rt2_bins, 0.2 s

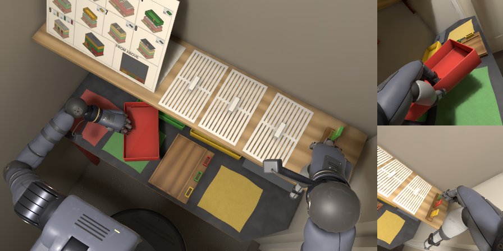R 428 -318 1418, 0 0 -100, 100 0 0, 96, tips 15 -12 123, 21 106 124, 4 106 125, -13 107 122, -28 104 102. L 429 245 839, 10 -23 -97, -36 90 -25, 0, tips 15 -41 123, 19 -53 126, 4 -52 124, -12 -50 122, -28 -49 109. Base. Camera 158 -168 2115, 31 15 -94, 50 -87 3

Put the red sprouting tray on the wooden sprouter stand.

0 128 128 128 128 128 128 0 128 128 128 128 128 128 128 128 128 128 128 128 128 128 128 128 109 126 127 128 106 255 128 128 128 128 128 128 128 128 128 128 128 128 128 128 128 128 128 128
